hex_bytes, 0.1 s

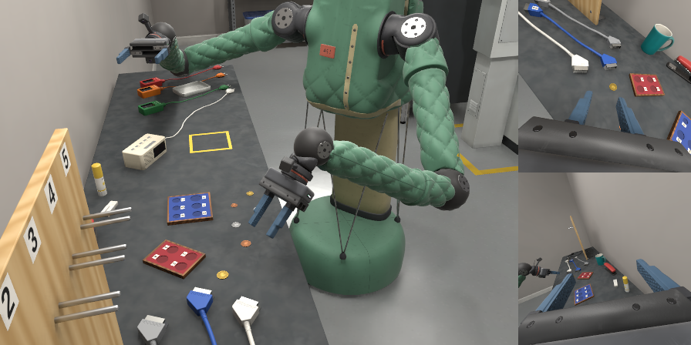R -372 423 1414, -18 7 -98, -98 3 18, 110. L -13 634 855, -56 66 -50, -71 -7 70, 44. Camera 739, -2 50 86, 100 3 0

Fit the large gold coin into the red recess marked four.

80080080080080080000085D86B8FA8727A97CE999
